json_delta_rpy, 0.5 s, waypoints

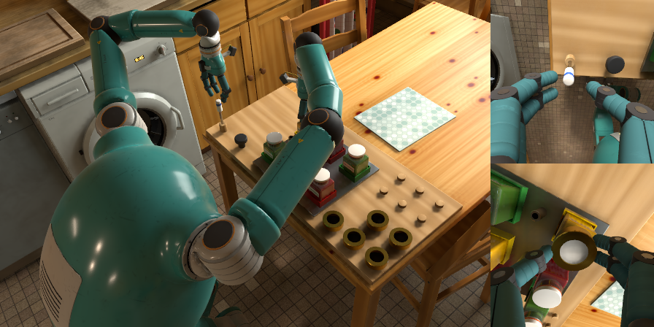R 587 88 858, -1 1 -100, 87 49 0, 45, tips 0 -31 145, 12 32 146, -12 32 146. L 422 304 909, -1 1 -100, 0 -100 -1, 34, tips 0 26 145, 12 -25 147, -12 -25 147. Base. Camera -91 -668 1747, 35 60 -73, 79 -60 -11

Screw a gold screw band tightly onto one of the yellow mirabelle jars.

{"right": {"position": {"x": -0.6, "y": 1.1, "z": -1.0}, "rotation": {"roll": -0.5, "pitch": 0.0, "yaw": -57.9}, "grip": 0.24, "thumb": {"thumb_x": 0.0, "thumb_y": 20.8, "thumb_z": -6.6}, "index": {"index_x": 0.0, "index_y": -17.4, "index_z": -3.8}, "middle": {"middle_x": 0.0, "middle_y": -18.6, "middle_z": -4.0}}, "left": {"position": {"x": 0.2, "y": -0.1, "z": 0.0}, "thumb": {"thumb_x": 0.0, "thumb_y": 0.3, "thumb_z": 0.1}, "index": {"index_x": 0.0, "index_y": 0.1, "index_z": 0.1}, "middle": {"middle_x": 0.0, "middle_y": 0.1, "middle_z": 0.1}}, "base": {"forward": -0.2, "left": 0.0, "turn_left": 0.0}}
